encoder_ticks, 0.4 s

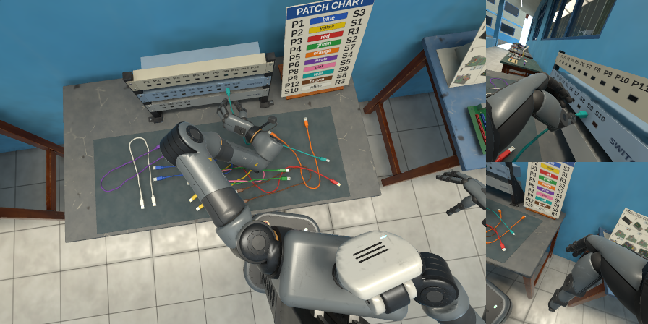R joints -53 50 52 138 97 -69 -4, 311 -419 223, -7 29 -95, 98 18 -2, 96, tips 17 -13 122, 29 106 123, 6 107 125, -18 107 121. L joints 90 65 -134 125 21 -111 -143, 546 341 216, 87 30 -40, 21 -94 -27, 21, tips 17 -28 123, 25 -66 124, 6 -65 124, -13 -40 67. Torso joints 680. Base. Camera 126 240 1196, 21 3 -98, 12 -99 0
1451,2621,2644,3619,3149,1258,2006,96,17,-13,122,29,106,123,6,107,125,-18,107,121,3075,2789,527,3475,2282,790,426,21,17,-28,123,25,-66,124,6,-65,124,-13,-40,67,680,0,0,2048

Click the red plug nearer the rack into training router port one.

1450,2621,2645,3622,3148,1258,2010,96,17,-13,122,29,106,124,6,107,125,-18,107,121,3221,2774,463,3647,2565,734,529,21,17,-28,124,25,-66,124,6,-65,124,-13,-40,66,679,0,0,2048
